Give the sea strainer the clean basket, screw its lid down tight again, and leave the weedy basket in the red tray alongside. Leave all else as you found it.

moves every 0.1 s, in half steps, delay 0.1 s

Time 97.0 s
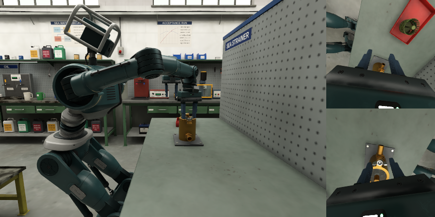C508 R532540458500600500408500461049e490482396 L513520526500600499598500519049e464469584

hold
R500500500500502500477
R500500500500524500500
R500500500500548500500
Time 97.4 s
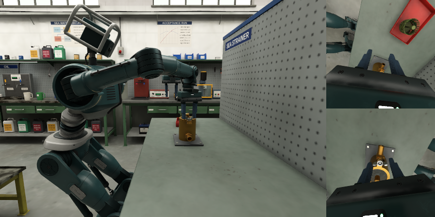C508 R532540458500600500407500464043e490482396 L513520526500600499598500519049e464469584

R497500499500540500500
R497500499500518500500
hold
R497500499500502500500
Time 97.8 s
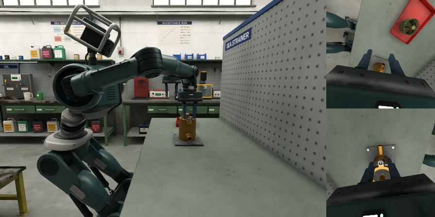C508 R532540458500600500401500487036e490481396 L513520526500600499598500519049e464469584

R497500499500532500500
R497500499500570500500e497486503
R497500499500588500500
R497500499500594500500
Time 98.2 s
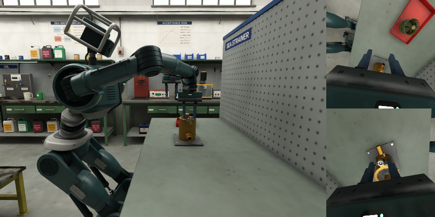C508 R532540458500600500402500521036e489480396 L513520526500600499598500519049e464469584

R497500499500594500500
R497500499500594500500
R497500499500596500500e494480507
R500500500500496500500
